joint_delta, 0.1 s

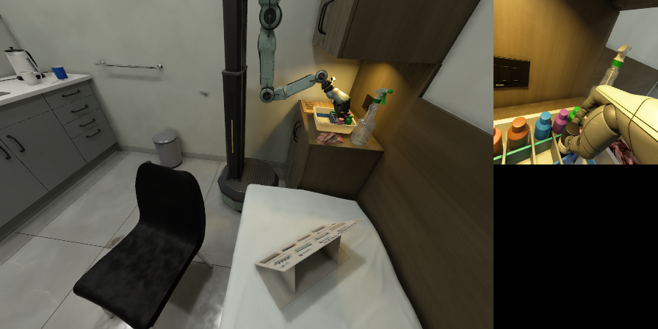R joints 2 -2 121 -19 -73 47, 592 -59 931, 33 11 -94, 68 -71 16, 14, tips 19 31 149, 21 75 151, 9 54 76, -13 52 67. Torso joints 683. Base. Camera 164 -1278 1375, -11 78 -62, 99 17 3

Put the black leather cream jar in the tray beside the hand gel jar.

R500488476496534513486t503517496i502484495m500500500r500500500 B500500500
